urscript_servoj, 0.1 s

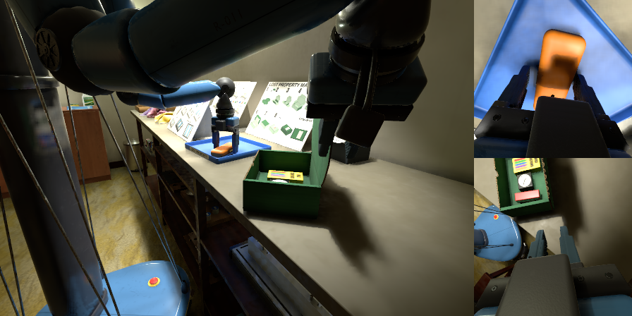R joints 24 29 79 40 -112 -89, 583 -295 190, 12 60 -79, 98 -20 0, 24. L joints 8 -8 106 0 -98 -122, 385 258 22, 0 1 -100, -91 40 0, 72. Torso joints 738. Base. Camera 457 -604 272, -3 95 -32, 100 3 0
servoj([0.4233, 0.5051, 1.3803, 0.7040, -1.9521, -1.5453]) # right
rq_move(190) # right
servoj([0.1343, -0.1335, 1.8446, -0.0072, -1.7106, -2.1229]) # left
rq_move(60) # left
set_torso([0.738])
set_base([0.000, 0.000, 0.0000])

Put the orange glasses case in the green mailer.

servoj([0.1403, -0.1341, 1.8444, 0.0013, -1.7085, -2.1277]) # left
rq_move(169) # left
